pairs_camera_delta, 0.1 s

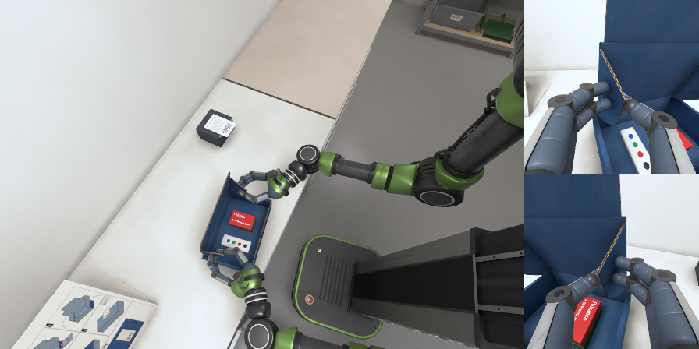R -64 46 790, -98 13 17, -5 -92 39, 3, tips 0 -11 144, 12 12 147, -12 7 145. L -130 234 705, -78 -45 44, 61 -71 35, 3, tips 0 10 144, 12 -12 147, -12 -7 145. Base. Camera 903, -4 -42 -91

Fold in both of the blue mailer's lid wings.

R: position x=+5 y=+11 z=+5 rotation rx=+0.5 ry=-0.4 rz=+0.4 grip=-3 thumb thumb_x=+0 thumb_y=+12 thumb_z=-6 index index_x=+0 index_y=-17 index_z=-7 middle middle_x=+0 middle_y=-9 middle_z=-4 | L: position x=+8 y=+1 z=+10 rotation rx=-0.9 ry=-0.8 rz=-0.7 grip=-3 thumb thumb_x=+0 thumb_y=-12 thumb_z=-6 index index_x=+0 index_y=+18 index_z=-7 middle middle_x=+0 middle_y=+8 middle_z=-4 | base forward=+0 left=+0 turn_left=+0.0
